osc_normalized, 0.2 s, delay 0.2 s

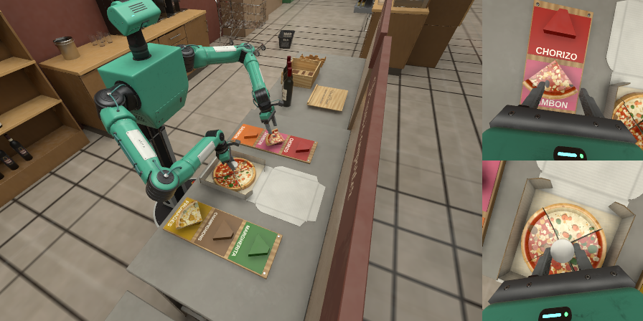R 466 -10 90, 30 17 -94, 49 -87 0, 45. L 571 307 138, 34 0 -94, -1 -100 -1, 71. Base. Camera 916 -741 984, -34 62 -71, 90 43 -5

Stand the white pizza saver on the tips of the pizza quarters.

[-0.012, 0.005, -0.086, -0.002, 0.001, 0.017, 0.22, 0.000, 0.000, 0.000, 0.000, 0.000, 0.000, -0.29, 0.000, 0.000, 0.000]
